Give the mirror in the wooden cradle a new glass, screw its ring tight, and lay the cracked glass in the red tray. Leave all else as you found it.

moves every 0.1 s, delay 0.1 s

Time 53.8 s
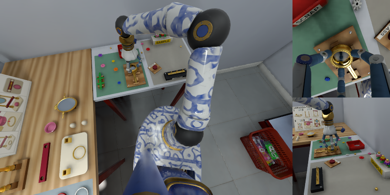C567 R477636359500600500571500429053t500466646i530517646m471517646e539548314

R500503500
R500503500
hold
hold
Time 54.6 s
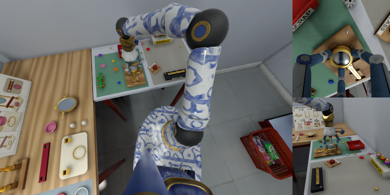C567 R476638359500600500549500413052t500466646i530517646m471517646e538548313

R500500500501553500500
R501500500501555500500
R501500500500556500500
R501500500500556500500
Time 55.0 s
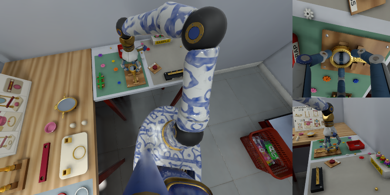C567 R477638360500600500469500405052t500466646i530517646m471517646e533545309

R500500500501556500500
R500500500501556499500
R501500500500556499500
R501500500500556500500
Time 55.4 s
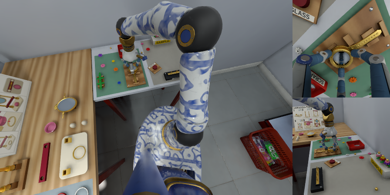C567 R477638360500600500413500451052t500466646i530517646m471517646e529543306

R501500500501557500500
R500500500501556499500
R501500500501557499500
R501500500501557500500
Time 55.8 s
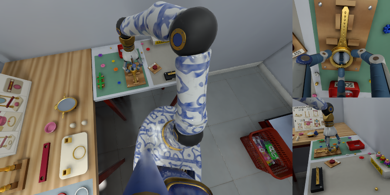C567 R477637360500600500410500543052t500466646i530517646m471517646e524542302

R501500500501556500500i479489492m519489493
R501500499500557500500
R500500499500556500500
R500500500501556499500
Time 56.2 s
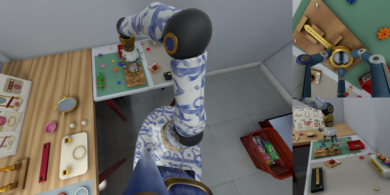C567 R477638359500600500464500593052t500466646i530517646m471518646e521541300

R500500499501556499500
R501500499501556500500
R501500500500557500500
R500500500500557500500
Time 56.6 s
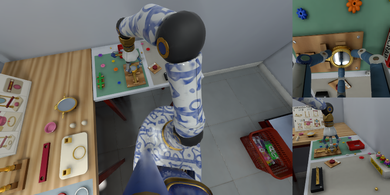C567 R477638359500600500555500584052t500466646i530517646m471517646e517541297

R500500499501557500500
R501500499501556499500
R501500500500556499500
R500500500500557500500
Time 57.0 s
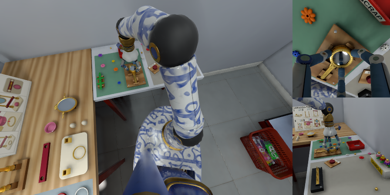C567 R477638359500600500597500524052t500466646i530517646m471517646e514541295

R500500500501556500500
R501500500501555499500
R501500500501554499500
R501500500501550500500
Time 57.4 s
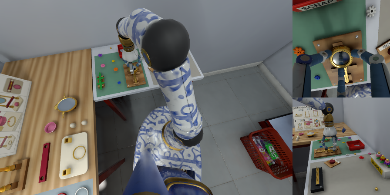C567 R477638360500600500582500443052t500466646i530517646m471517646e510542293

R501500500500537500500e490503494
R501500500500523500500e486505493
R500500500500511499500
hold
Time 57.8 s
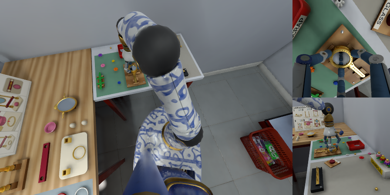C567 R477637360500600500546500411052t500466646i529517646m470517646e505543290

R501500500500500500500
hold
Rt500512497i485492495m515492495
R500499500t500504499i495497499m505497499e496500498
